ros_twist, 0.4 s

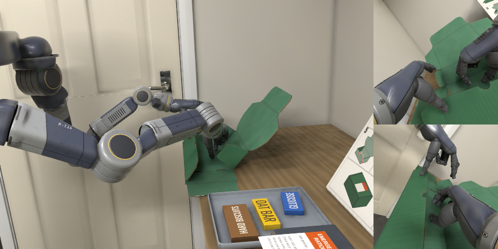R 587 231 844, 8 31 -95, 22 92 32, 27, tips 14 27 123, 23 68 125, 6 68 125, -10 40 66, -22 39 60. L 567 335 902, 49 -6 -87, -87 -11 -49, 96, tips 14 12 123, 24 -106 124, 6 -106 125, -10 -40 66, -21 -39 60. Base. Camera 472 -860 1247, 3 96 -27, 100 -5 -6

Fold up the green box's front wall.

right_twist: {linear: {x: 0.000, y: 0.000, z: 0.000}, angular: {x: 0.00, y: 0.00, z: 0.00}}
right_gripper: {position: 0.050}
right_thumb: {thumb_x: 0.000, thumb_y: 0.000, thumb_z: 0.000}
right_index: {index_x: 0.000, index_y: 0.000, index_z: 0.000}
right_middle: {middle_x: 0.000, middle_y: 0.000, middle_z: 0.000}
right_ring: {ring_x: 0.000, ring_y: 0.000, ring_z: 0.000}
right_little: {little_x: 0.000, little_y: 0.000, little_z: 0.000}
left_twist: {linear: {x: -0.011, y: 0.004, z: 0.004}, angular: {x: 0.01, y: 0.03, z: 0.00}}
left_gripper: {position: 0.086}
left_thumb: {thumb_x: 0.003, thumb_y: -0.002, thumb_z: 0.002}
left_index: {index_x: 0.000, index_y: 0.000, index_z: 0.000}
left_middle: {middle_x: 0.000, middle_y: 0.000, middle_z: 0.000}
left_ring: {ring_x: 0.000, ring_y: 0.000, ring_z: 0.000}
left_little: {little_x: 0.000, little_y: 0.000, little_z: 0.000}
cmd_vel: {linear: {x: 0.000, y: 0.000}, angular: {z: 0.000}}
